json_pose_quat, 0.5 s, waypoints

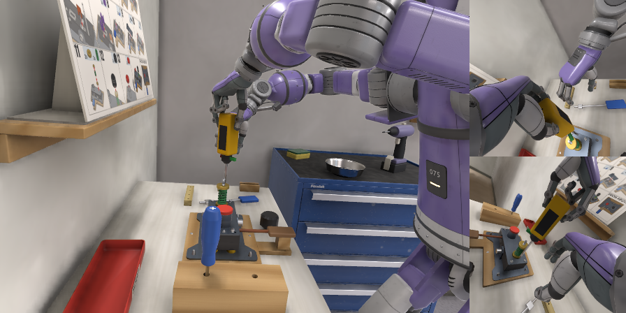R 429 -342 194, 16 14 -98, 71 67 21, 59, tips 15 10 124, 24 84 126, 6 85 125, -10 40 67. L 453 -244 287, -1 1 -100, -66 75 1, 35, tips 16 -21 124, 24 -72 125, 6 -71 125, -10 -43 56. Base. Camera 552 501 403, -16 -95 -26, -99 14 9
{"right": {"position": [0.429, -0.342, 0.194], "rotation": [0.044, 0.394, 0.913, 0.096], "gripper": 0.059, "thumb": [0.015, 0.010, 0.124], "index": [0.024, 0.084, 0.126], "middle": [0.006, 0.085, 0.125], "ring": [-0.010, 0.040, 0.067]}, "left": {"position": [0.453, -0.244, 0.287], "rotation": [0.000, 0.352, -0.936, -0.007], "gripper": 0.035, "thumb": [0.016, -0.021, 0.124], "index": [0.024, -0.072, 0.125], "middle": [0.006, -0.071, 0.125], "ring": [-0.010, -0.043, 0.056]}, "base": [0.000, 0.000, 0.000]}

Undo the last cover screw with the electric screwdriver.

{"right": {"gripper": 0.060, "middle": [0.006, 0.084, 0.126], "ring": [-0.010, 0.041, 0.066]}, "left": {"position": [0.482, -0.241, 0.272], "rotation": [0.000, 0.352, -0.936, -0.006], "gripper": 0.021, "thumb": [0.021, -0.065, 0.105], "index": [0.021, -0.048, 0.118], "middle": [0.006, -0.051, 0.116]}}
